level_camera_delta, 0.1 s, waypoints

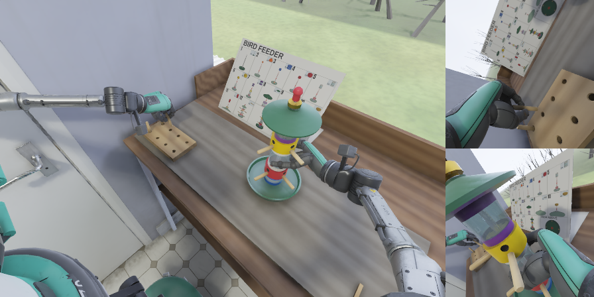R 146 463 388, -89 40 22, 24 0 97, 43, tips 15 18 124, 23 74 125, 7 78 125, -10 43 56, -22 41 51. L -216 498 607, -6 90 43, -83 19 -52, 0, tips 21 -40 124, 19 -62 126, 6 -43 74, -10 -40 66, -21 -39 60. Base. Camera 1538, -1 74 67, 100 1 0

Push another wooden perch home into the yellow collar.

R501502499499501501486t502547480i498479494m499476492r500499500l501499501 L519480493490500495500t498496499i500504499m500500500r500500500l500500500 B500500500
